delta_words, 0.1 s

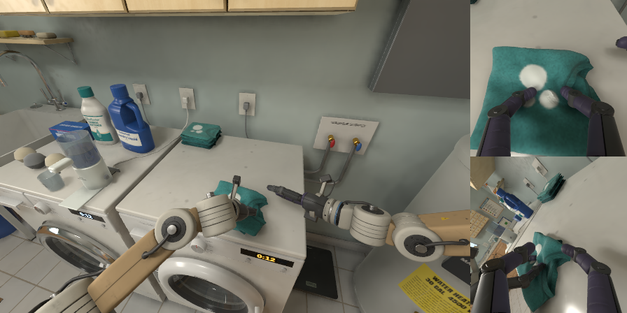R 124 418 399, -71 26 66, 58 75 33, 39, tips 0 -29 146, 0 27 147. L 10 470 385, 20 71 67, 96 0 -29, 35, tips 0 26 146, 0 -26 147. Base. Head -9 36. Camera 491, 0 58 81, 100 0 0

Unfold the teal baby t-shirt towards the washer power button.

R right 0 tipaway 0 open 1t500500500i500500500 L right 1 down 1 near 1 close 1t500500499i500501500 B499496501
